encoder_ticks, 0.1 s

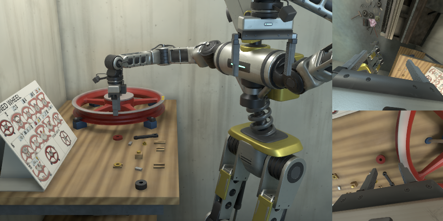R joints 52 76 -51 99 -98 93 49, 403 -432 119, 0 0 -100, -50 -87 0, 60. L joints 161 60 -126 95 -55 115 -86, 340 351 433, 0 0 -100, 89 -46 0, 110. Torso joints 465. Base. Camera 930 961 616, -46 -83 -32, -87 49 -1
2641,2918,1465,3174,931,3105,2609,60,3876,2731,618,3127,1417,3361,1075,110,465,0,0,2048

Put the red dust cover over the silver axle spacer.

2593,2859,1467,3168,880,3074,2646,60,3876,2733,617,3131,1417,3359,1076,110,466,0,0,2048
